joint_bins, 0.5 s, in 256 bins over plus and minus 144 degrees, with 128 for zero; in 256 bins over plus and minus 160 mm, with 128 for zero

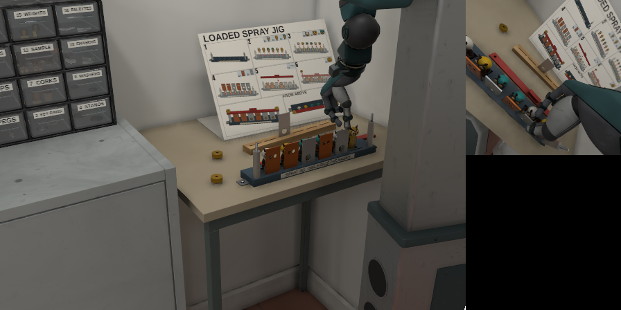R joints 0 76 126 -45 -19, 354 3 95, -22 -19 -96, 93 25 -26, 7, tips 21 20 124, 21 47 120, 5 35 72. Torso joints 942. Base. Camera -722 516 551, 89 -20 -42, -23 -97 -2

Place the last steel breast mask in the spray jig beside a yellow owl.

121 125 117 141 132 16 128 128 128 128 128 128 128 128 128 128 128 128 128
